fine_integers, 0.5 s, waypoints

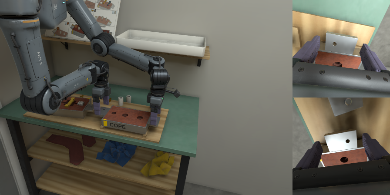R 211 90 83, 0 0 -100, 37 93 0, 94. L 469 -13 83, 0 0 -100, -37 -93 0, 94. Base. Camera 273 -859 651, 15 87 -47, 99 -14 5
21132,9029,8257,5949,30812,17,9400,46865,-1284,8312,-30852,5917,-40,9388,0,0,0

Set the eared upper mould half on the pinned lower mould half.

21126,9012,5176,5930,30817,25,9400,46844,-1173,5269,-30912,5919,48,9388,5,-10,1
